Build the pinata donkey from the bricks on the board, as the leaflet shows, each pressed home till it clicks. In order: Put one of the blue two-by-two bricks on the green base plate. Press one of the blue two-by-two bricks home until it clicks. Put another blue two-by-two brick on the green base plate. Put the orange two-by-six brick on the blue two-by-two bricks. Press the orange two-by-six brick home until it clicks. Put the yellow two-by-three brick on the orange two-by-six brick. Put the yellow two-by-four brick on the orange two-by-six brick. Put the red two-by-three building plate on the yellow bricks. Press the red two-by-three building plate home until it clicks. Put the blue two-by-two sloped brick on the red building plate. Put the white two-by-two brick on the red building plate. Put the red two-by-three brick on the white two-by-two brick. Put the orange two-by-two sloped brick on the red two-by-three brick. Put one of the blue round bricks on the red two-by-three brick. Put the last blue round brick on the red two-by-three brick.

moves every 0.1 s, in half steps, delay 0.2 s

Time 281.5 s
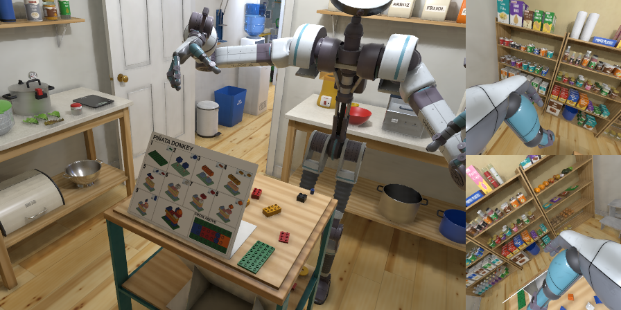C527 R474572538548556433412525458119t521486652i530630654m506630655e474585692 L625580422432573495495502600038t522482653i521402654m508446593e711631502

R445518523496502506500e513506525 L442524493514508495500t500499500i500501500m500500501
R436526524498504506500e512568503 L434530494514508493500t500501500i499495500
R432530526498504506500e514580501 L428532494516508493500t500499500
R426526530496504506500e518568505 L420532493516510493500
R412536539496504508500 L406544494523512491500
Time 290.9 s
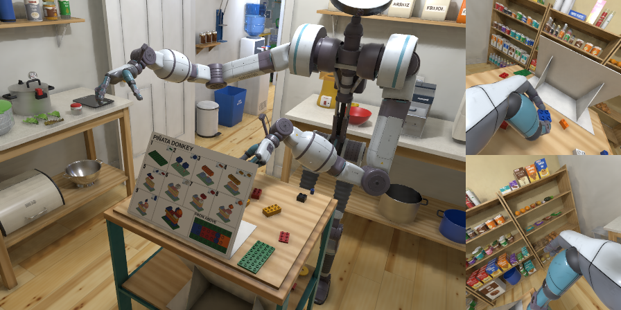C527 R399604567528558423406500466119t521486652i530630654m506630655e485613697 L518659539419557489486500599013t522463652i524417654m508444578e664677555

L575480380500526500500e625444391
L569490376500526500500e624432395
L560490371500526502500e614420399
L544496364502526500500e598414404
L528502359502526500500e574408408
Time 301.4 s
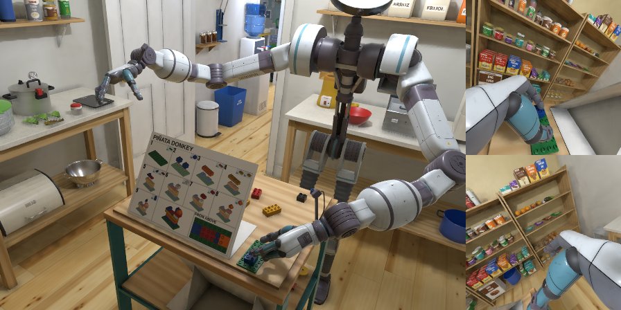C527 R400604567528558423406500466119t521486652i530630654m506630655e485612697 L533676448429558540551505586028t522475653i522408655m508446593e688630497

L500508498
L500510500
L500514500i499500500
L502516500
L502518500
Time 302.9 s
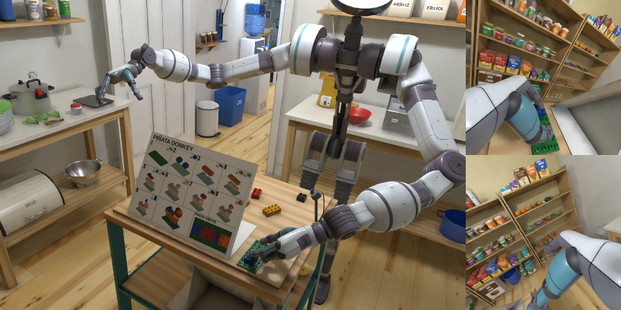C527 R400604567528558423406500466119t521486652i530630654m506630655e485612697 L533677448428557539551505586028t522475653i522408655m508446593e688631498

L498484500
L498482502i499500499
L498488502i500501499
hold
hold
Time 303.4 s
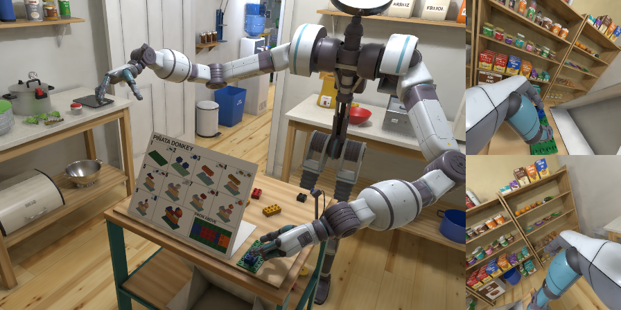C527 R400604567528558423406500466119t521486652i530630654m506630655e485612697 L533674449428557539551505586028t522475653i522408655m508446593e689630497

hold
L500472502t500504500i500496500
L500440502
L500402504500498500500
L500386506500496498500e519458479
L498368508500494498500t500501500e517456479
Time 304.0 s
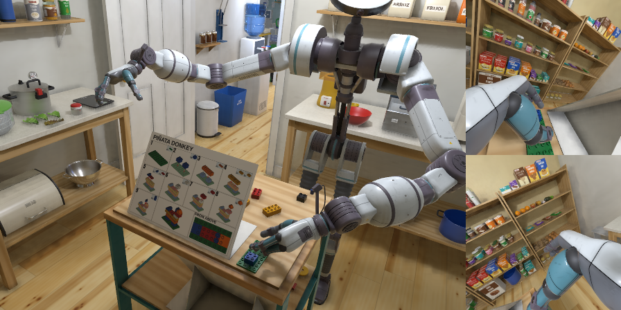C527 R400604567528558423406500466119t521486652i530630654m506630655e485612697 L533666449428557539551505586033t522478653i522405654m508446593e691627495

L498364508502492498500e511460481
L497366510502492500500e507464482
L497366510502492500500e501462482
L495362512500490500500e495460480
L495366518500490498500e491458479
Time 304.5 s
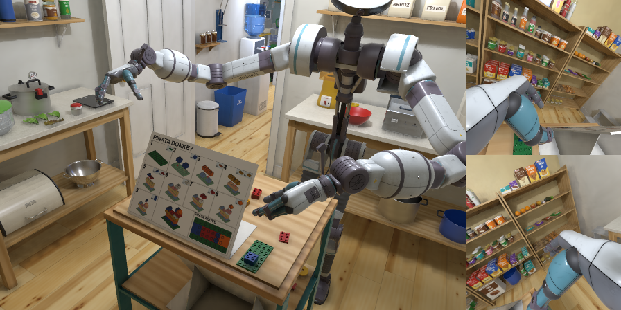C527 R400604567528558423406500466119t521486652i530630654m506630655e485612697 L533633451426557535545504589034t522479653i522405654m508446593e694617490

L492374536500492498500e485462481
L487380551500492500500e479466485
L482404573502492500500e473480488
L477436593502492500500e466494494
L471464613502492498500
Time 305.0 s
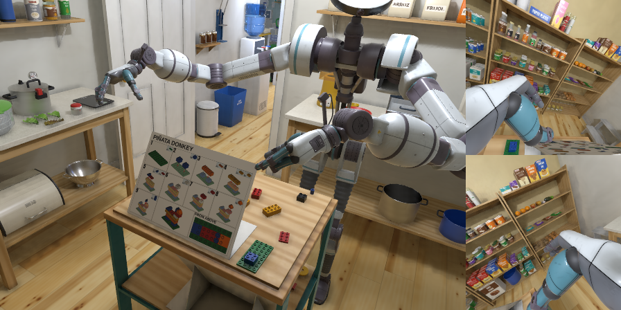C527 R400604567528558423406500466119t521486652i530630654m506630655e485612697 L531600458423557528537503593034t522479653i522405654m508446593e690608486

L469478626500492500500
L466494634500492498500
L466502636500490498500e429528510
L466508634500490500500e423526512
L468522628502492500500e423532519
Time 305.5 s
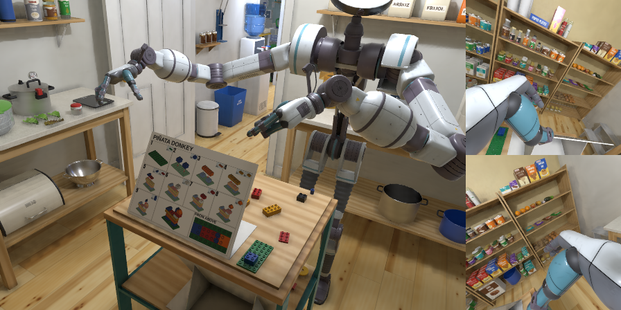C527 R400604567528558423406500466119t521486652i530630654m506630655e485612697 L524593488421557523529502596034t522479653i522405654m508446593e676613487

L473546615502492498500e430546526
L476566597502492498500e444554535
L482598575500492498500e468566540
L487618555500492500500e489574545
L494634536502492500500e509578549
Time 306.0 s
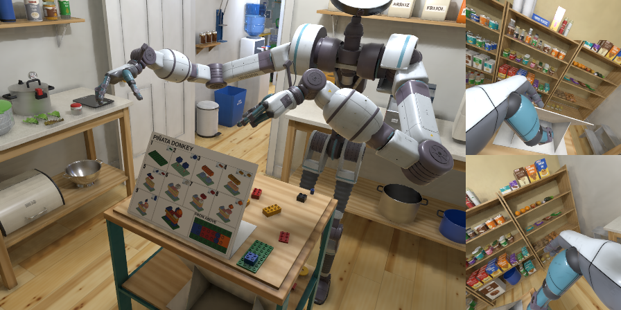C527 R400604567528558423406500466119t521486652i530630654m506630655e485612697 L517603516420557516521501598034t522479653i522405654m508446593e661625494

L497636522502490500500e519574549
L497636512502490500500e523568549
L497636512500490500500e525564552
L499638510500490500500e523564551
L497634510500492500500e521558551
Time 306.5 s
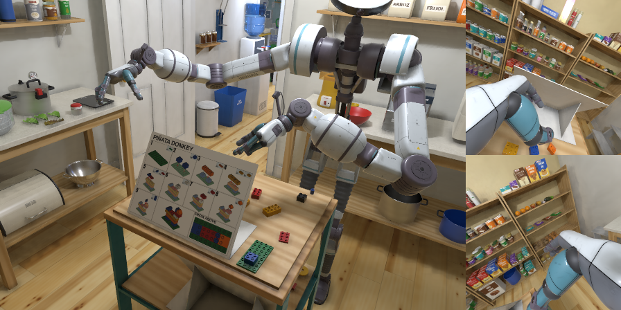C527 R400604567528558423406500466119t521486652i530630654m506630655e485612697 L515636523419557510513500599034t522479653i522405654m508446593e665643507

L496634508502494500500e517554549
L492622506502494500500e513544545
L490600505e504532534
L486568503e497520524
L490536501
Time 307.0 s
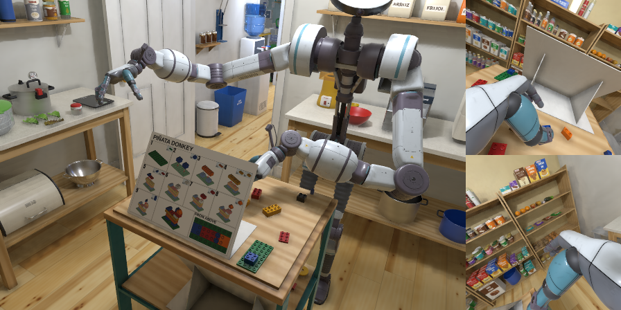C527 R400604567528558423406500466119t521486652i530630654m506630655e485612697 L513669524418557506507499600034t522479653i522405654m508446593e669655518

L496514502
hold
hold
hold
hold
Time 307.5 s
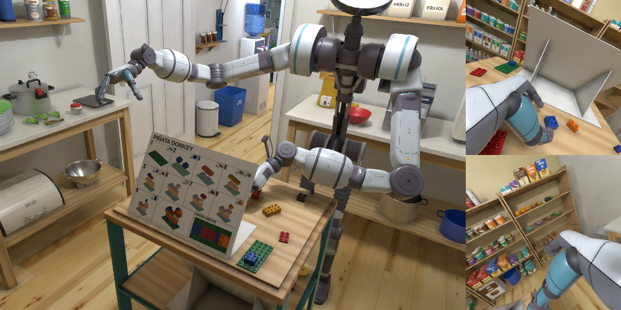C527 R400604567528558423406500466119t521486652i530630654m506630655e485612697 L512675525418557506506500600034t522479653i522405654m508446593e668657520

L486502501t500496500i500503500
L472506500t500495500i500504500
L464514502498500500500i500504500
L466520502t500496500i500504500e469504510
L474524504t499496500i500504500e477504509
L482522501i500504500e486504507
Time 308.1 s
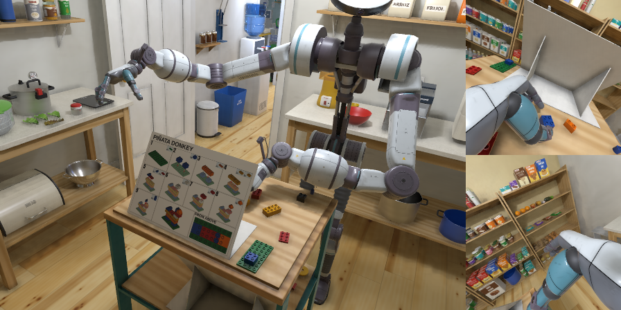C527 R400604567528558423406500466119t521486652i530630654m506630655e485612697 L506678525418558505507500600027t522475653i522409654m508446593e663658522

L492518500t500496500i501504500
L498510500t500496500i500504500
Lt500496500i500504500
L500502500t500496500i500503500
Lt500496500i500504500
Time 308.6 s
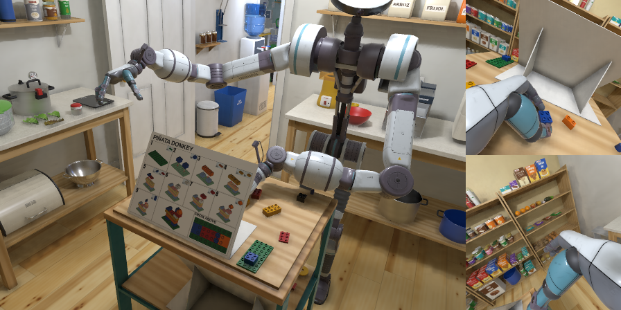C527 R400604567528558423406500466119t521486652i530630654m506630655e485612697 L503682525418557505507500600018t521469653i523415654m508446593e661659523

Lt500496500i500504500
Lt500500499i500499500
Lt501493498i501506498m500500499
Lt501486496i502514496m500501496
Lt502481495i503519495
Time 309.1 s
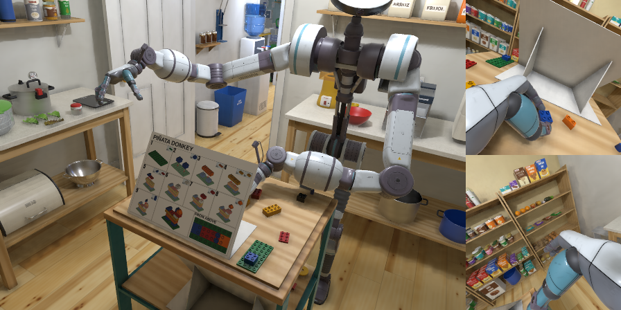C527 R400604567528558423406500466119t521486652i530630654m506630655e485612697 L503682525418557505506500600014t522466653i523417654m508446592e660659523

Lm500500496
L500486498m500500496
L500460498m500500496e497490488
L507444490500494500500m500500496e497488486
L517448479500486500500m500500496e500492492
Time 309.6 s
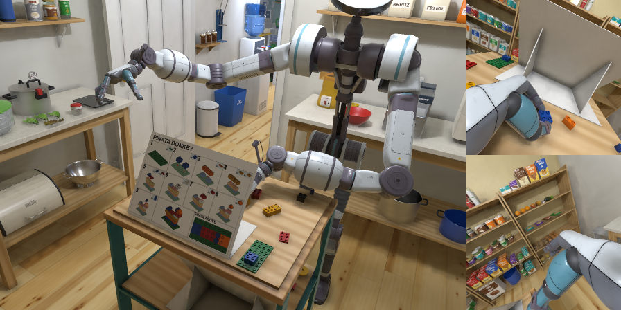C527 R400604567528558423406500466119t521486652i530630654m506630655e485612697 L503679525418557505506500600012t522465653i523419654m509446586e660658522

L538464462500474500500e510502503
L563474444500462500500m500500496e519512511
L582482429500452500500e525520517
L593486419500444500500e521522521
L588488407498440500500m500498499e509516521
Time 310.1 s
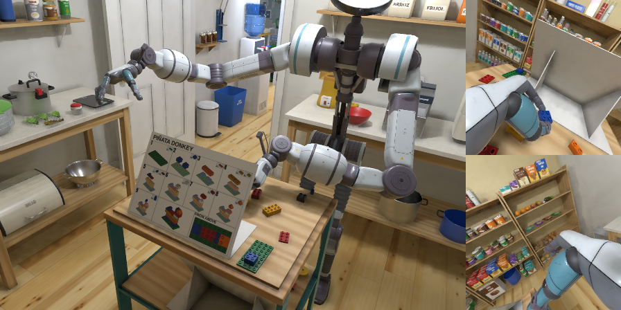C527 R400604567528558423406500466119t521486652i530630654m506630655e485612697 L515669513419557485482500598012t522465653i523419654m509446580e664659523

L574494394498440500500e491510516
L553500383498440498500e469504512
L533508376500438498500e443500511
L516510371498440498500e421492507
L506514372498440498500e410484505
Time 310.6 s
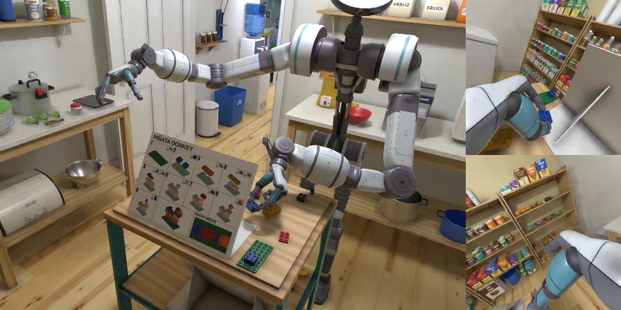C527 R400604567528558423406500466119t521486652i530630654m506630655e485612697 L533668485436557448437500577013t522465653i523419654m509444579e661661526

L505516386498452500500e420480501
L507518410500468500500e450482497
L512528441500484500500e480492497
L508540470e496502504
L505536488
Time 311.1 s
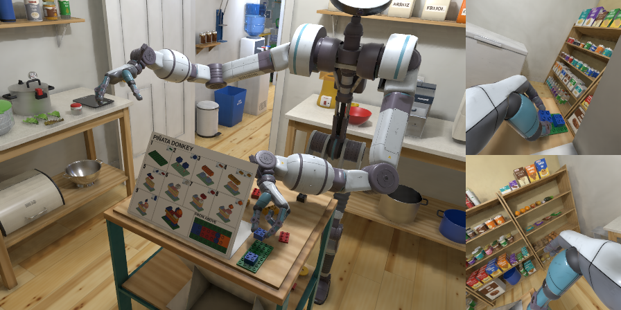C527 R399604567528558423406500466119t521486652i530630654m506630655e485612697 L536673459458557430414500552013t522465653i523419654m509444579e646657526

L500520498
hold
hold
hold
L500502502502496500500
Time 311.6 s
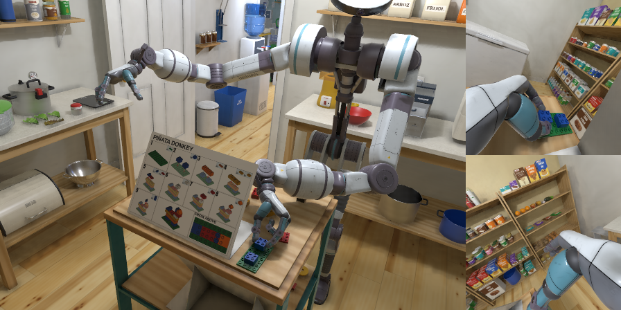C527 R400604567528558423406500466119t521486652i530630654m506630655e485612697 L537678458458557429414500551013t522465653i523419654m509444579e646658527

L496504504502492500500
L496504504
L496506502
hold
L500506500
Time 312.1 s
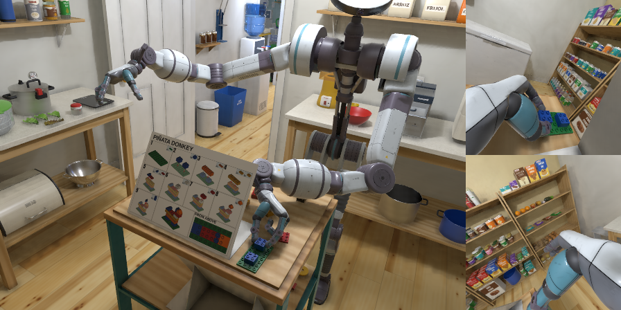C527 R399604567528558423406500466119t521486652i530630654m506630655e485612697 L536678458460558428412500548013t522465653i523419654m509444579e644658528

L502506500
L500508500
L500510500
L500512500500500498500
L500516500498500496500
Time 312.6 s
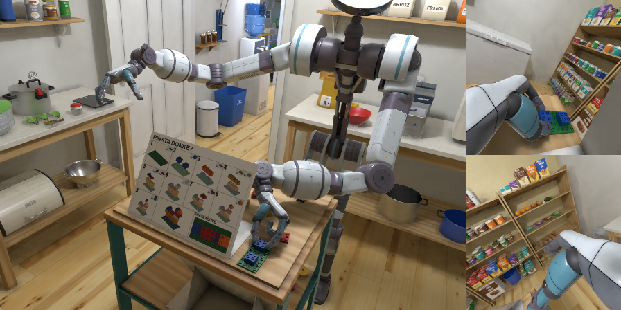C527 R400604567528558423406500466119t521486652i530630654m506630655e485612697 L536680458460557428412499548013t522465653i523419654m509444579e644659529

L498520498498500494500
L498522498498500494500
L498522498
L500522498500500496500
L500518496
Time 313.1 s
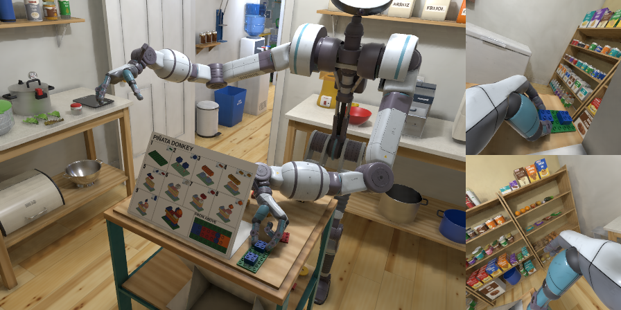C527 R400604567528558423406500466119t521486652i530630654m506630655e485612697 L536681458462557427412503548013t525464652i524418654m509444579e643659529

L498512496502500500500
L498506496504498502500e500498494
L498504496e500496494
hold
hold
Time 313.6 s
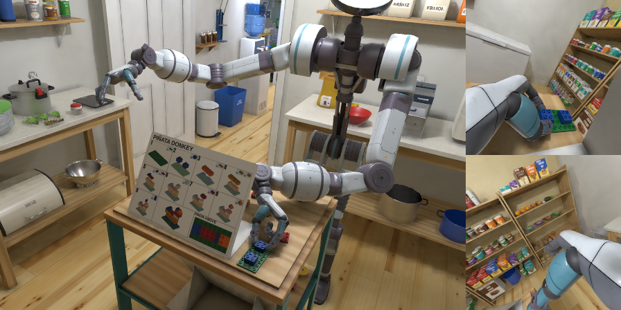C527 R400605567528558423406500466119t521486652i530630654m506630655e485612697 L536681458462557428412502548013t525464652i524418654m509444579e644659528

hold
hold
L500500496502500502500
L500496496504500504500
L504494496502502504500
L510496497500506502500
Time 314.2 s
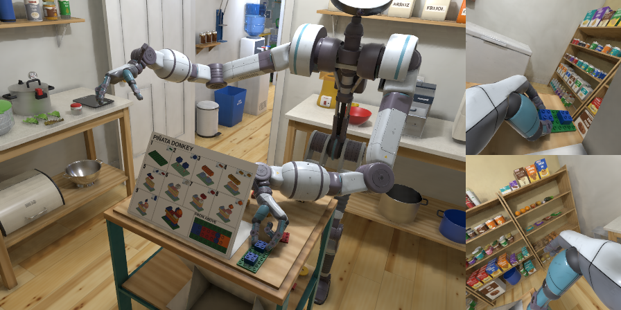C527 R400604567528558423406500466119t521486652i530630654m506630655e485612697 L536681458461558428412501548013t524464652i523418654m509444579e644659528

L520498495500512500500t502482495
L528500494500518500500
L537500488500524500500
L541502488500526500500
L543502486500526500500e590494473
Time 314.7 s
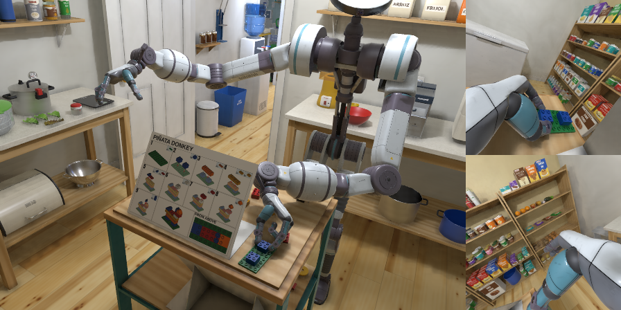C527 R400604567528557423406500466119t521486652i530630654m506630655e485612697 L540680457454557432417500556013t523464653i523418654m509444579e656660526

L539502490500524500500e584490475
L531500490500520500500
L520502493502516500500
L512502497
hold
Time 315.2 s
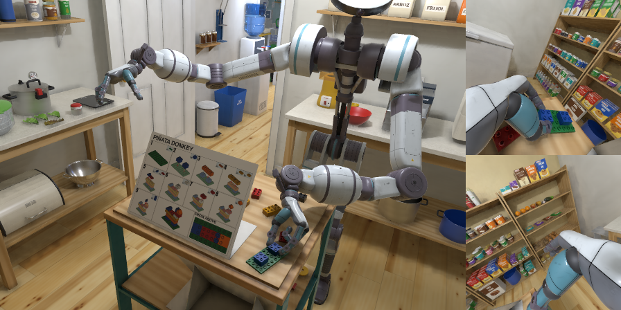C527 R400604567528558423406500466119t521486652i530630654m506630655e485612697 L549680454442558443430500571013t524464653i523418654m509444579e674658521

hold
hold
Lt503482495i502517495
L500500500t502491498i501509498
Lt499500500i501500500
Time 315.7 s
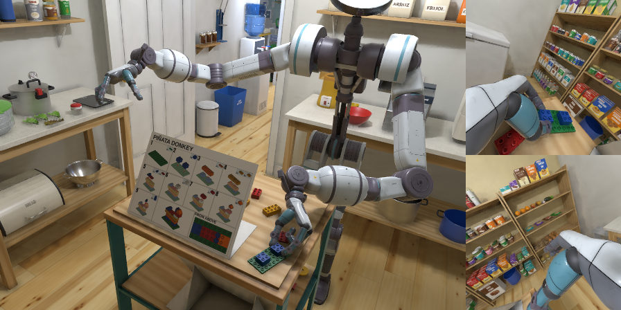C527 R400604567528558423406500466119t521486652i530630654m506630655e485612697 L550680454440558445432499573013t524464653i523418654m509444579e675658520

L500498500t499500500i500499500
L500498500t499501500
L500498500i500500499
L500498500t500501500i500499500
L500492500t500505500i500495500m500500501
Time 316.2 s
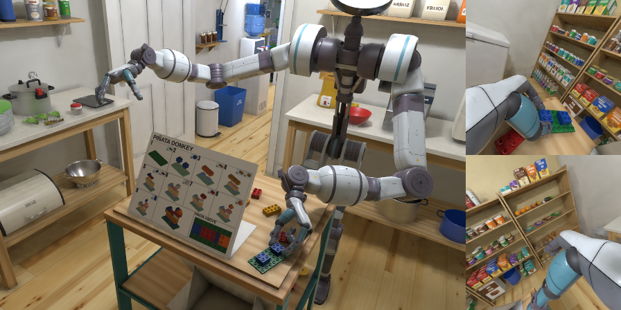C527 R400604567528558423406500466119t521486652i530630654m506630655e485612697 L550680454440558445432499573016t523466653i523416654m509444579e675658520

L500484500t499511500i499490500m500501506
L502470502t499512500i499490500m500502509
L506458508t499508500i499494500m500502509e507490488
L503456518500502500500t499503500m500500507
L494468530m500499505
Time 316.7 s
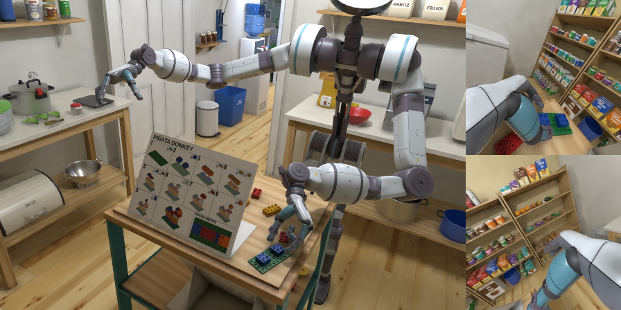C527 R400604567528558423406500466119t521486652i530630654m506630655e485612697 L550674455440558445432499573032t522478653i522405654m509446588e676657519

L477484549500508498500
L460490572502514498500e482506507
L447490591502522496500e478504507
L440488605504526494500e471506508
L437490611504528494500e467508512
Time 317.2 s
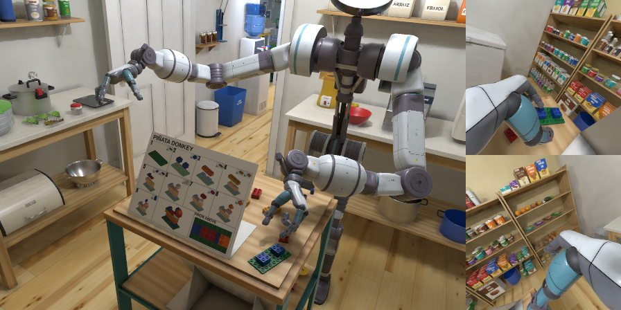C527 R400604567528558423406500466119t521486652i530630654m506630655e485612697 L543669470436559451439500579033t522479653i522405654m509445592e673657520

L435490612504528494500e463506512
L435488612504528494500e459504512
L435490612504530494500e457504512
L435494612502530494500e455504513
L435494612502530494500e451504515
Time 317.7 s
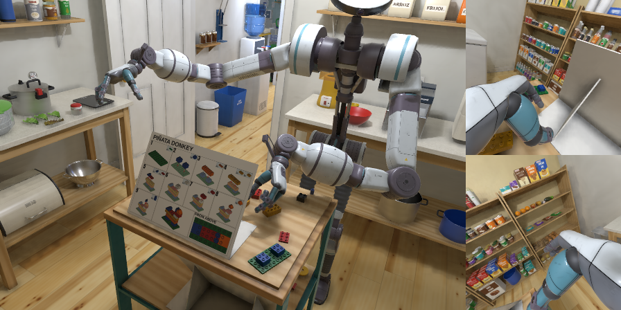C527 R400604567528558423406500466119t521486652i530630654m506630655e485612697 L527667499430565469459500591033t522479653i522405654m509445592e663659523

L435496610502528492500e447502517
L435500612502530492500e445502519
L433500612502530494500e443498519
L433504610502530494500e443498521
L435506610502528494500e440498525
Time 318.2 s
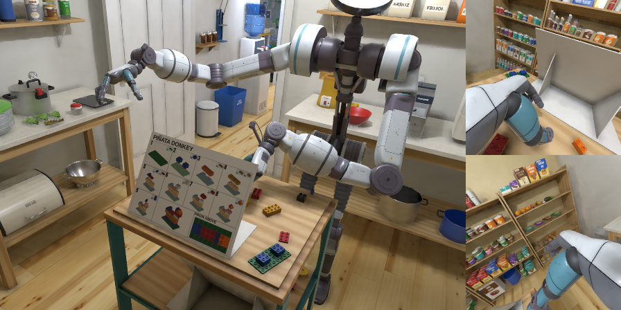C527 R400604567528558423406500466119t521486652i530630654m506630655e485612697 L510666528429569488483500599033t522479653i522405654m509445592e649659528

L435508612502528492500e438496526
L435506612500530492500e436494528
L433508612500530494500e436492528
L436508608500528494500e434486526
L440506603500524494500e426460502
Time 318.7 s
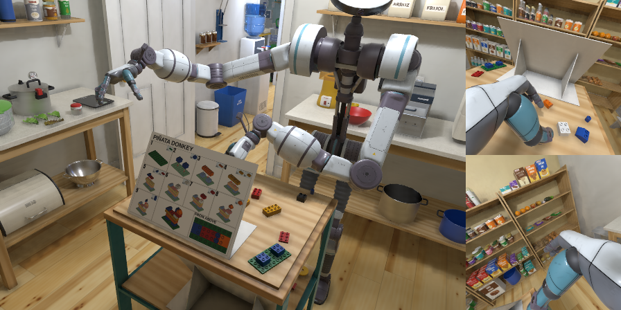C527 R400604567528558423406500466119t521486652i530630654m506630655e485612697 L493668557433574505508500600033t522479653i522405654m509445592e633658535

L449508587500518496500e425442482
L460512562500510498500e441452486
L470524538e464480506
L475534519e481500517
L481534509e493506514
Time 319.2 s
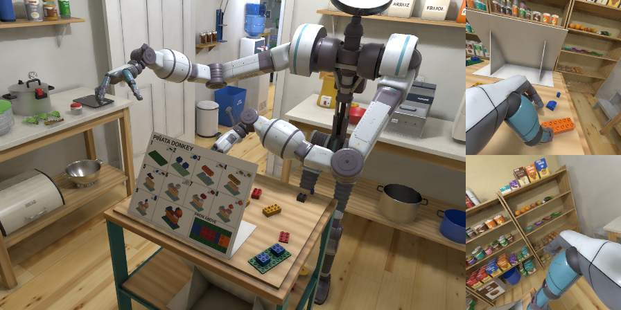C527 R399604567528558423406500466119t521486652i530630654m506630655e485612697 L481671577436576513521500598033t522479653i522405654m509445592e617649535

L492520502
hold
hold
hold
L488504503t500498500i500501500
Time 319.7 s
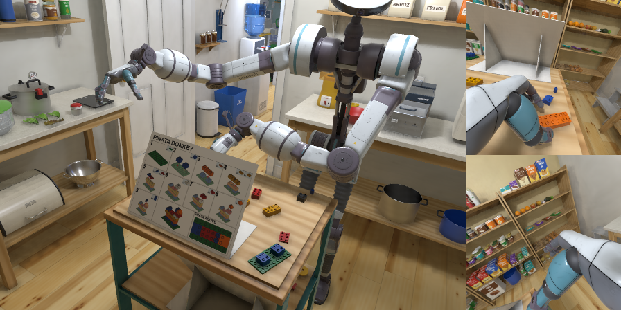C527 R400604567528558423406500466119t521486652i530630654m506630655e485612697 L478676578436576514521500598033t522479653i522405654m509445592e616650537

L474506506t500495500i500504500
L465514508
L467518508t499496500i500504500
L476524505t499497500i500504500e483498515
L482520505t500497500e487498511
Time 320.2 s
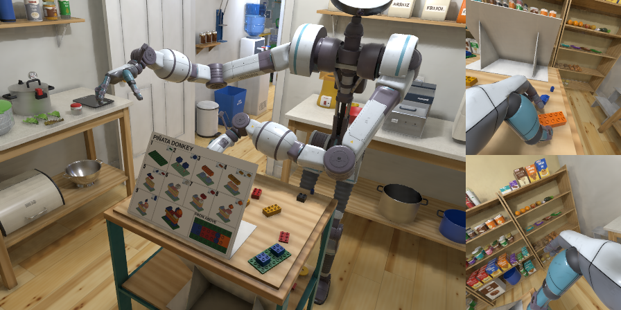C527 R400604567528558423406500466119t521486652i530630654m506630655e485612697 L473679579436576514521500598027t522474653i522409654m509445592e612650541

L492516500t500497500i500504500e496500506
L498510502t500497500i500504500e500502504
Lt500496500i500504500
L500502500t500496500i500504500
Lt500496500i500504500
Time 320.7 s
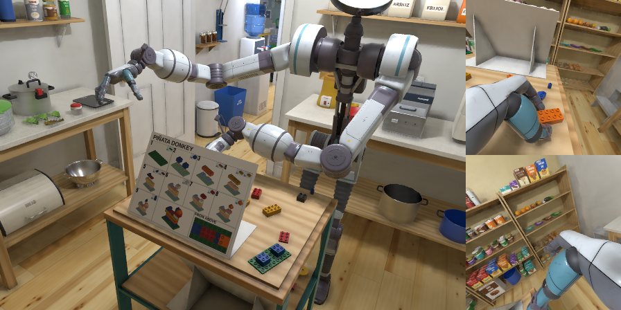C527 R400604567528558423406500466119t521486652i530630654m506630655e485612697 L470682580436576514521500598020t521470653i522415654m509445592e611650543

Lt500496500i501504500
Lt500496500i501504500
Lt501494499i501506499m500500499
Lt501486496i502514496m500501496
Lt502479493i503521493
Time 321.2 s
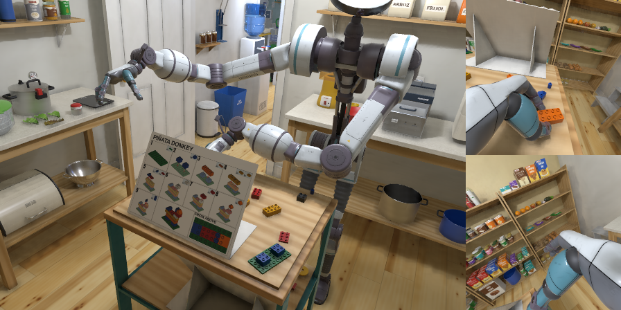C527 R400604567528558423406500466119t521486652i530630654m506630655e485612697 L470682580436576514521500598015t522466653i523418655m509445592e611650543

Lt502480494m500500496
L500486500t502479494i503521494m500500496
L500464498m500500496
L504450492500498500500m500500496e495486486
L513452481500496500500e501486478
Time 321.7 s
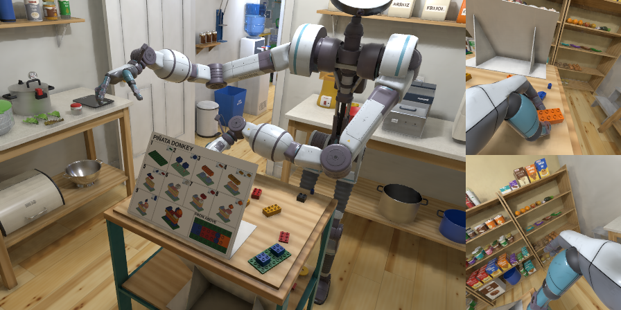C527 R400604567528558423406500466119t521486652i530630654m506630655e485612697 L470679580436576514521500598012t521465653i523419655m509446586e610649542

L528462462500494500500m500500496e518492471
L548474441500488500500e529484448
L565482424500482500500m500499497e538476430
L577486410500478500500e554488437
L584488403500476500500e571514458
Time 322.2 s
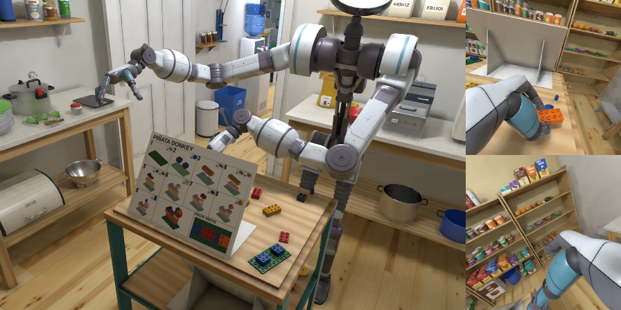C527 R400604567528558423406500466119t521486652i530630654m506630655e485612697 L479670568435575508513500599012t521465653i523419655m509445580e615645532

L586488401500476498500e574520466
L586492403500474498500e572514466
L584488401498474500500e568504462
L584490401498474500500e570502464
L586494399500474498500e570502466
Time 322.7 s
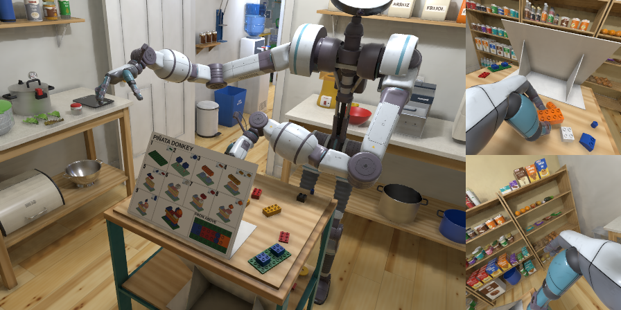C527 R400604567528557423406500466119t521486652i530630654m506630655e485612697 L501666543434575494492500600013t521465653i523419655m509445580e633648521

L584492397500474498500e570498468
L584494395500474498500e572496468
L579496388500474500500e570492470
L569500380500474500500e564490472
L560502373498474500500e554486473
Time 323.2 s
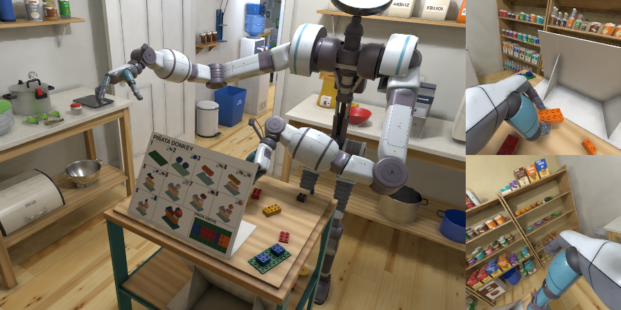C527 R400604567528558423406500466119t521486652i530630654m506630655e485612697 L522665516437575481470500596013t521465653i523419655m509445580e652647513

L552506371498474498500e543486477
L546508372500474498500e535484480
L541508376500474500500e529484484
L541508380500474500500e523486485
L541510386498474500500e517488487
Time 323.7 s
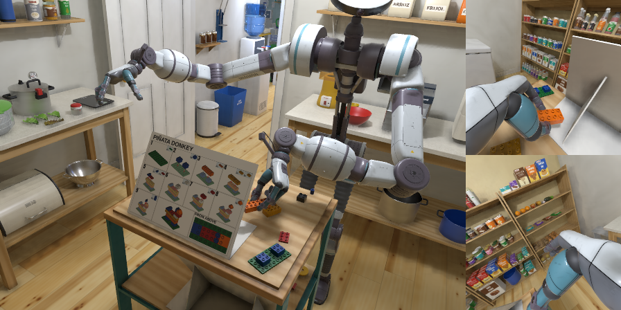C527 R400604567528558423406500466119t521486652i530630654m506630655e485612697 L535666484443576468450500587013t521465653i523419655m509445580e664643507

L533510388498476500500e507486486
L519506385498480500500t504479494m500499499e497482486
L508506396500486500500e491482487
L505508418e495486490
L503518450
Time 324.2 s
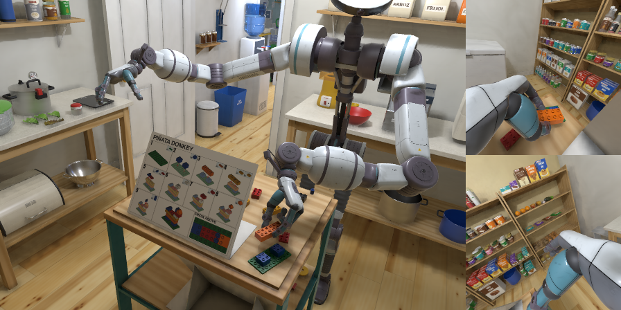C527 R400604567528558423406500466119t521486652i530630654m506630655e485612697 L543668455450576458435500576013t522465653i523419655m509444579e665639503

L501528476
L500526494
L500516500
hold
hold
